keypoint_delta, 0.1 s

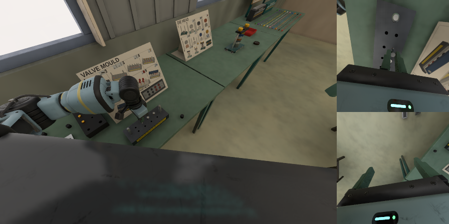R 421 173 170, 0 100 0, -99 0 11, 110. L -143 497 298, 0 100 -1, -69 0 72, 13. Base. Head 6 55. Camera 575, 0 82 57, 100 0 0

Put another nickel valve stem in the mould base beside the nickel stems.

R500500500 L500507499509500491491500509
